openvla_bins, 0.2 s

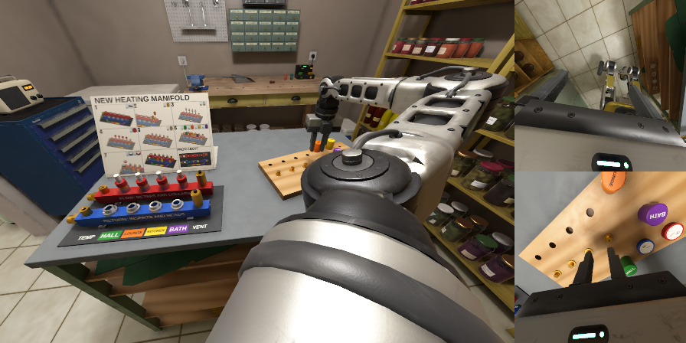R 224 -89 644, 0 79 62, 100 0 0, 27. L -359 207 -84, 0 78 62, 47 -55 69, 110. Base. Head -62 38. Camera 428, 0 -78 -62

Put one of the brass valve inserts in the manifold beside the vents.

139 130 135 128 128 128 62 128 128 128 128 128 128 255 128 128 128 128 128
